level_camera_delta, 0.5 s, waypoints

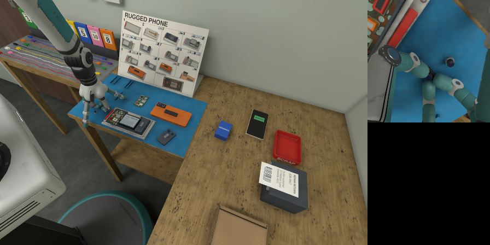R -339 600 541, 0 100 0, -80 0 60, 12, tips 0 -13 132, 103 -34 137, 8 11 132, -8 12 132, -104 -34 137. Base. Camera 604, 3 79 62, 100 -4 0

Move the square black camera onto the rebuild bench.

R500500500500500500504t500498500i500500500m501501500r499501500l499500500 B500500500
